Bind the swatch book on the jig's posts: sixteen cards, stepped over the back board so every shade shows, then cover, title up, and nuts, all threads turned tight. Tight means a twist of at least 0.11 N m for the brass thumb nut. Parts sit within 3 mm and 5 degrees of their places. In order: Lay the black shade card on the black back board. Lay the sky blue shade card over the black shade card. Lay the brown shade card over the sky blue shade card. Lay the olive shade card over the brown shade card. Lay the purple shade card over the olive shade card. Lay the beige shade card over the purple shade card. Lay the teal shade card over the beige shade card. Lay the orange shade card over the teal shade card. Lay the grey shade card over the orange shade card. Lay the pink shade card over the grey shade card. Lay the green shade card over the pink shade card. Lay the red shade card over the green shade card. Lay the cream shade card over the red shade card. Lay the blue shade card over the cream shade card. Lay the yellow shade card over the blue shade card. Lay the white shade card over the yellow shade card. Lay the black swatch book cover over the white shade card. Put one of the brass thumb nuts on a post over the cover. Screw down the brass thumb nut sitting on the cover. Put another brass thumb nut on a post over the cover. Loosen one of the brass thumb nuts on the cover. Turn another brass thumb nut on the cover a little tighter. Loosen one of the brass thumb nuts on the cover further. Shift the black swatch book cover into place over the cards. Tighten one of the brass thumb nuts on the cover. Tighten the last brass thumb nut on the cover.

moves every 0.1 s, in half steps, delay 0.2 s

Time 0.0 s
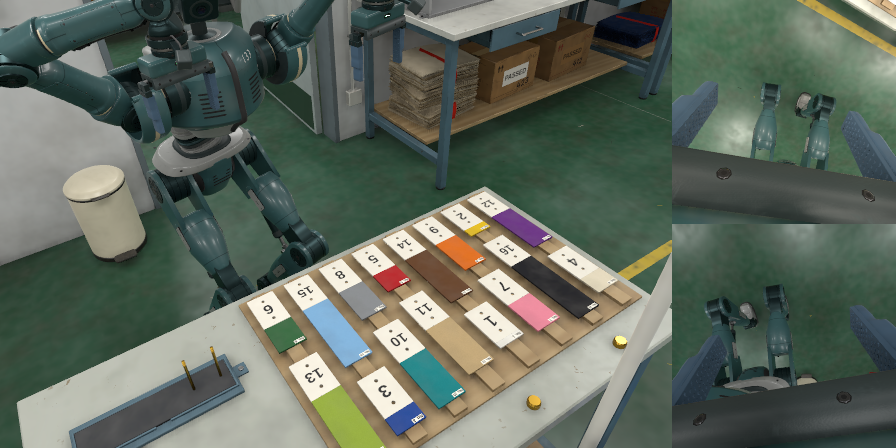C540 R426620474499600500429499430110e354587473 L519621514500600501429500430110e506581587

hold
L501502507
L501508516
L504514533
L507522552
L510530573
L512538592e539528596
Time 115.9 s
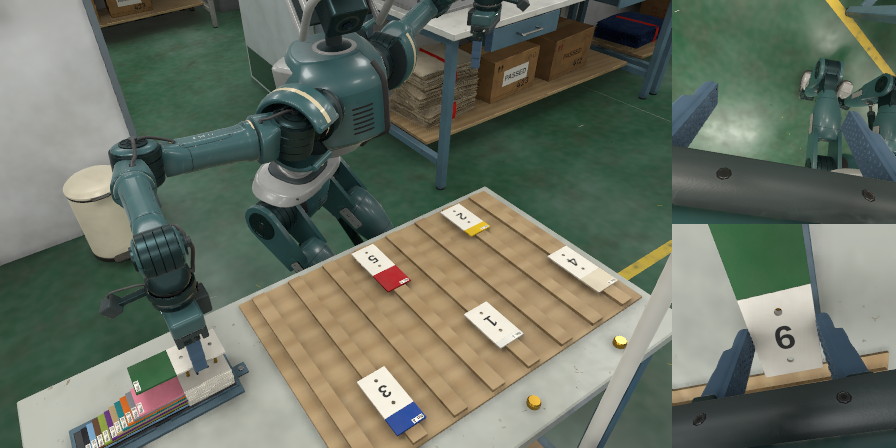C540 R438675378500600500447500585055e407628446 L591648589500600501453500412110e568627652

R500510500
R500508500
hold
hold
R500500500
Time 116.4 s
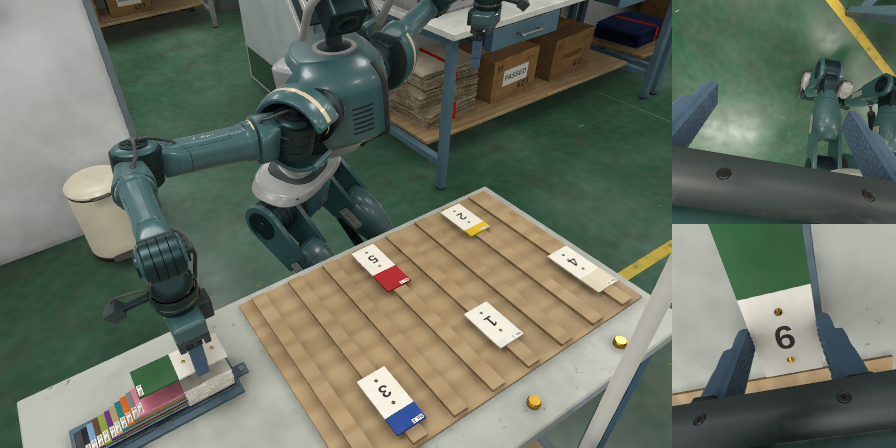C540 R438677378500600500447500585055e407629446 L591648589500600501453500412110e568627652

R500510500
R500524500
R498532499
R498532499
R500520500500498500500
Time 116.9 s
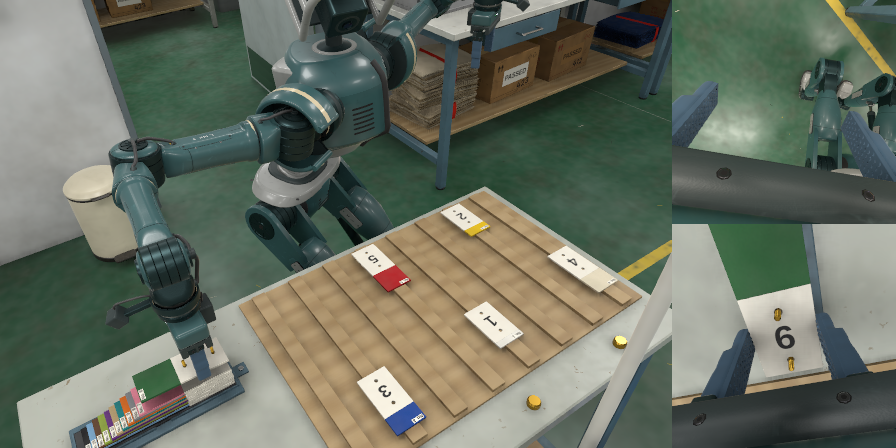C540 R438682378500600500447500585055e407629446 L591648589500600501453500412110e568627652

R500510500500498500511
hold
hold
hold
R500498500
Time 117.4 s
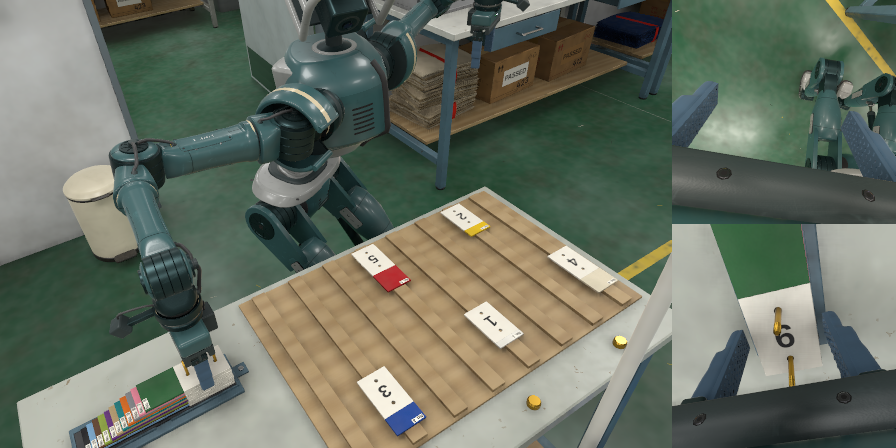C540 R438685378500600500446500584066e407629446 L591648589500600501453500412110e568627652

R500488500
R502476501e500502500
R503458503
R511442509500494500500
R534442528500480500500
R560454548500466500500e498496505
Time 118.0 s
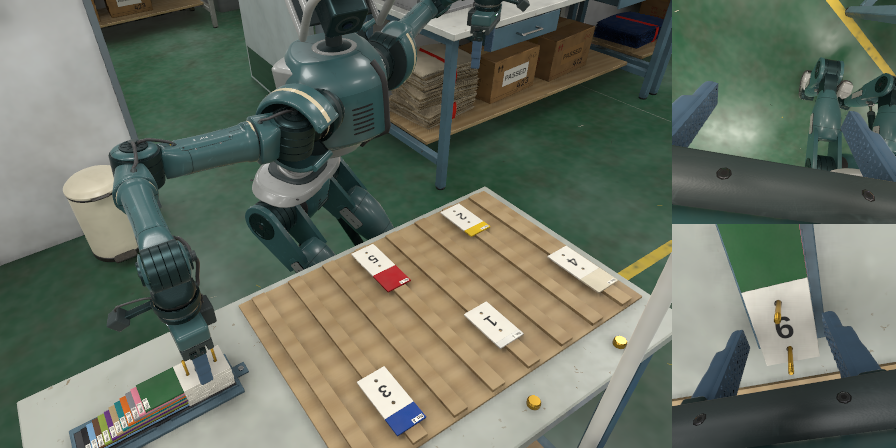C540 R439678378500600500446500584066e407628446 L591648589500600501453500412110e568627652

R579474563501456498500e495506507
R591492572501450498500e497510503
R595504577502448501500e503506493
R596506579502448501500e510508482
R596506579503448499500
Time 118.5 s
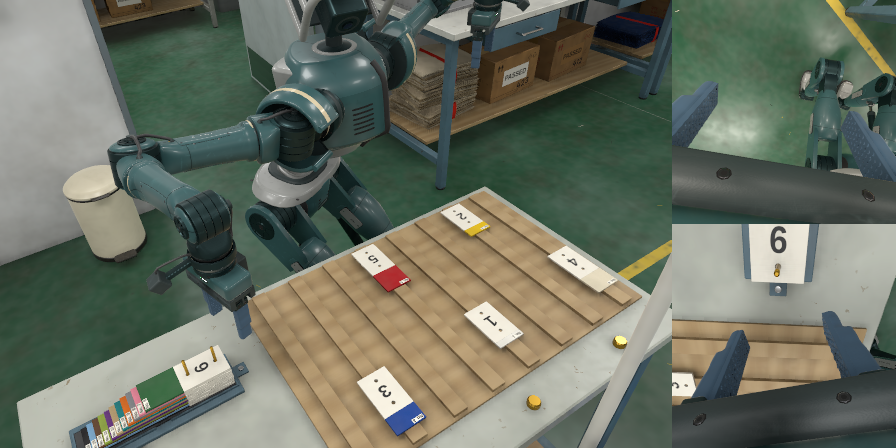C540 R457670393500600499420500559066e406629447 L591648589500600501453501412110e568627652

R596506579503450499500
R597506577503448499500
R597508577503448499500
R596512579503448499500
R596516579503448499500
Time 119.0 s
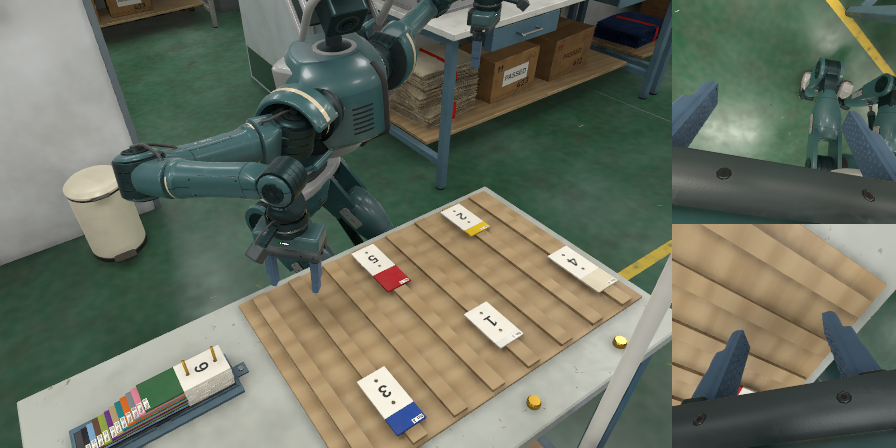C540 R482671414499600499401499516066e413630437 L591648589500600501453501412110e568627652

R595520577503450499500
R591526572502452496500
R582534567502454496500
R567538556501460498500
R549542543502468501500
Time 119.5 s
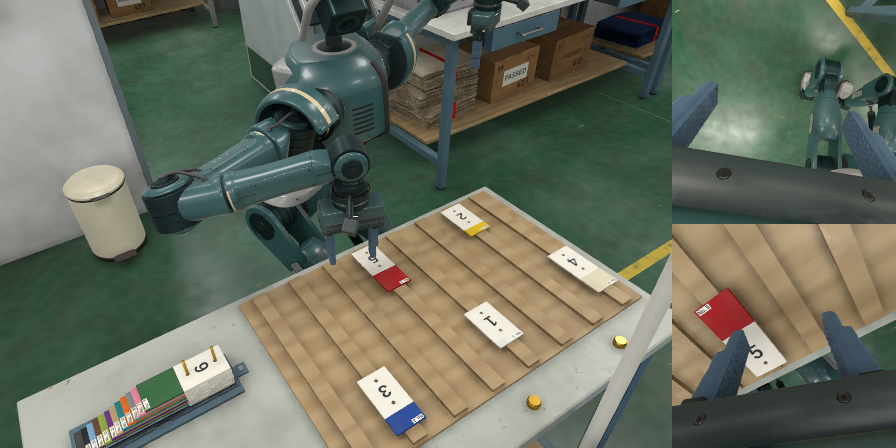C540 R504675432499600500403499474066e431634421 L591648589500600501453501412110e568627652

R531542529502474501500
R515536515501482498500
R506528507501490498500
R501516503
hold
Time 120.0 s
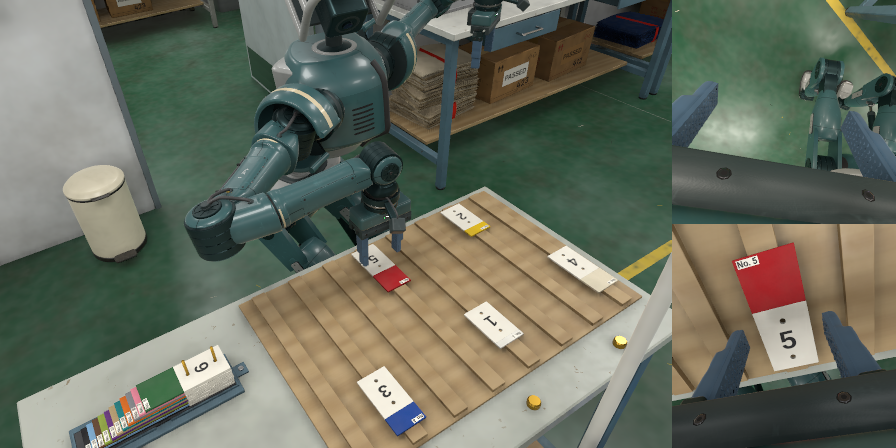C540 R515685442500600500414500448066e446640413 L591648589500600501453500412110e568627652

hold
hold
R501512498
R501526498
R500532500500498500500
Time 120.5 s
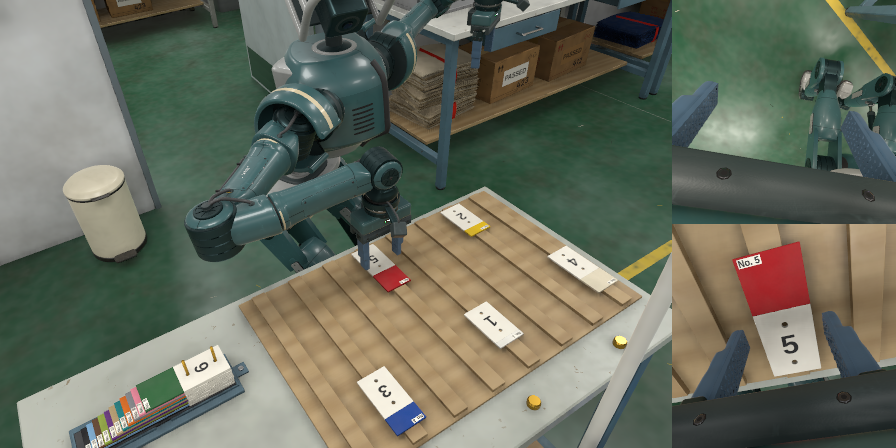C540 R515688442500600500415500447066e446641413 L591648589500600501453500412110e568627652

R499526502
R500518500
R500508500500500500460
R500504500500500500460
R500500500500500500460
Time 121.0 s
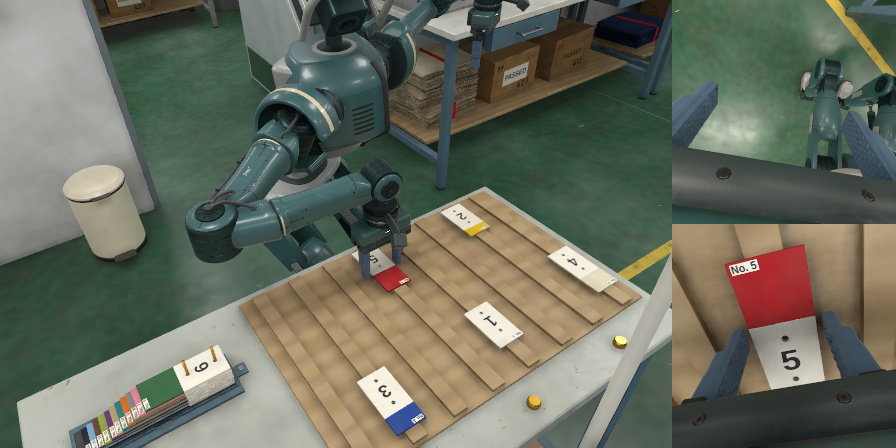C540 R516694442500600500416500446062e446641414 L591648589500600501453500412110e568627652

R500500500500500500460
R500500500500502500490
R500500500500500500490
R500500500500500500490
hold
R500498500
R500488500
R499476497500504500500
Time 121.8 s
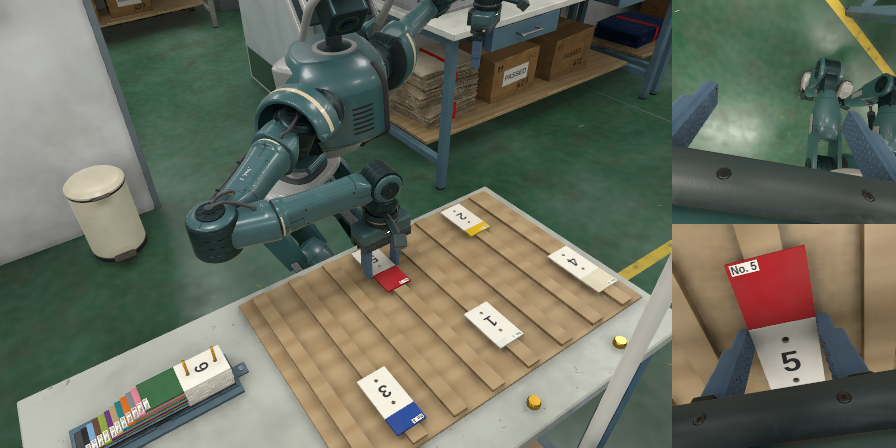C540 R516694443500600500415500447055e446641414 L591648589500600501453500412110e568627652

R498456495500512500500
R494438489500520500500
R475426476500530500500
R453424462500538500500
R430436445499544502500e416472542
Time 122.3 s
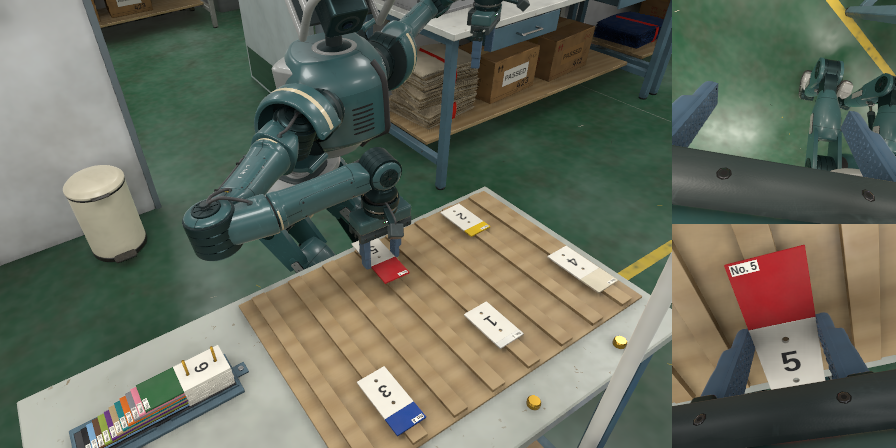C540 R514683441500600500410500456055e443639415 L591648589500600501453500412110e568627652

R414452432499546502500e402478560
R404470425500548500500e399480576
R401486422499548502500e409484578
R400496419499548502500e425488576
R401498417497548501500
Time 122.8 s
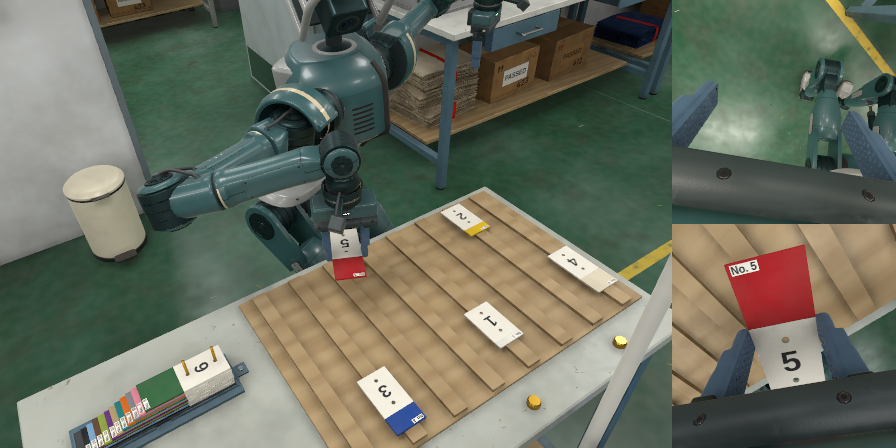C540 R493670424501600501400501497055e418632432 L591648589500600501453500412110e568627652

R400500419497548501500e454474565
R398500418499548502500e468468554
R400498419498548504500
R401500417497548503500
R402500420497548501500
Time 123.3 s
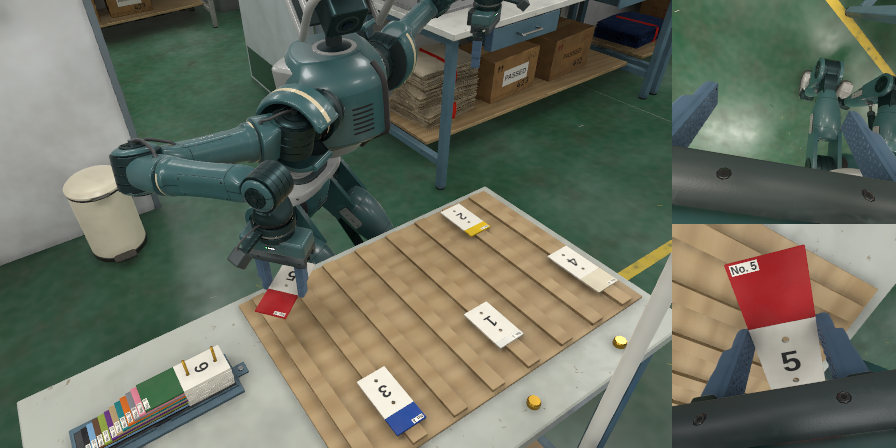C540 R467670403501600501408500540055e407627447 L591648589500600501453500412110e568627652

R404502421499546502500
R412504427499544502500e507496490
R423506436497538501500e508500486
R438510447497530503500e508502486
R451512457498524504500e509504484
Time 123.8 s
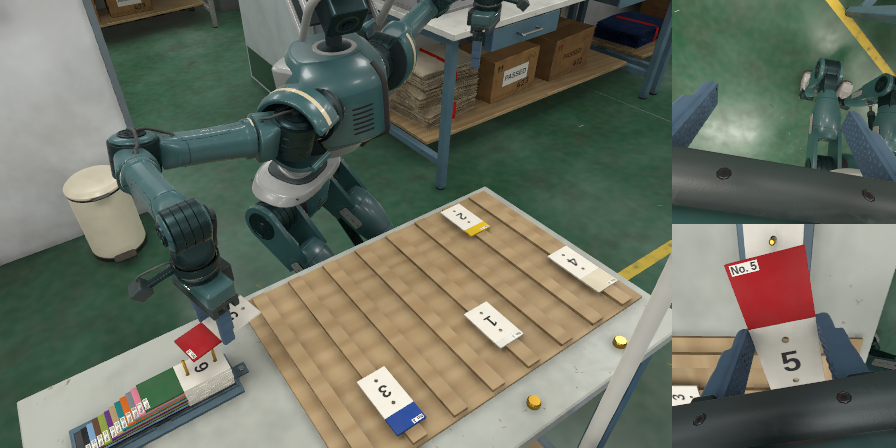C540 R443670383501600501433500575055e407625448 L591648589500600501453500412110e568627652

R468516469499516502500
R481516483499508502500
R492510492
R499504497500502500500
hold
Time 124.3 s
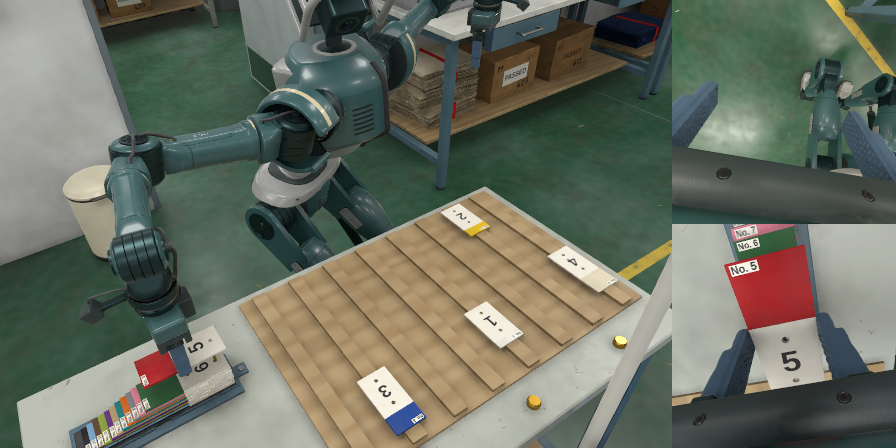C540 R433673375500600500446500584055e408626445 L591648589500600501453500412110e568627652

hold
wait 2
R500500500500498500500
R501504498
R503508499
R502510501
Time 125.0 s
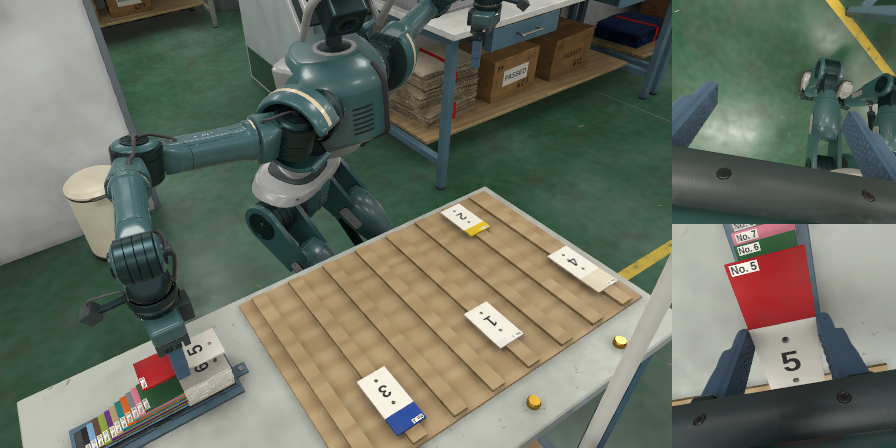C540 R433674374500600500446500584055e408626445 L591648589500600501453500412110e568627652

R500512500
R498512499
R500510500
hold
hold
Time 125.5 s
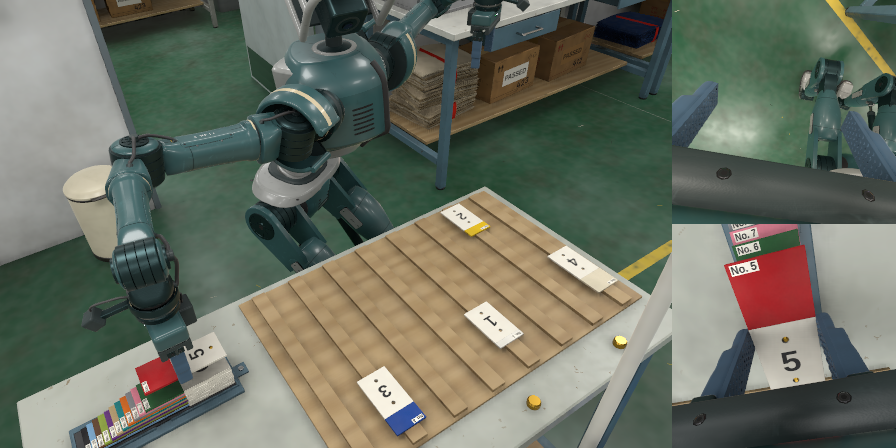C540 R433677374500600500446500584055e408627445 L591648589500600501453500412110e568627652

R500502500
R500510500
R500520500
R500526500
R500528500
